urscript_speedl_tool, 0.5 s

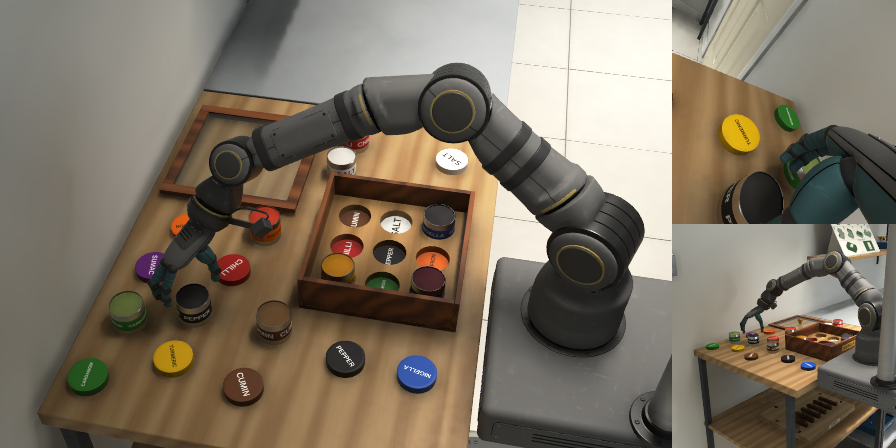R -222 999 843, 0 100 0, -83 0 -56, 68, tips 13 -1 104, 18 79 105, 3 80 105. Base. Camera 1887, 0 72 70, 100 1 0

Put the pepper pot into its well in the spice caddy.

speedl(in_tool([-0.001, 0.000, 0.002, 0.02, -0.01, 0.01]), a=5)
rq_move(38)
set_thumb([0.000, 0.000, 0.000])
set_index([0.000, 0.000, 0.000])
set_middle([0.000, 0.000, 0.000])
set_base([0.000, 0.000, 0.000])
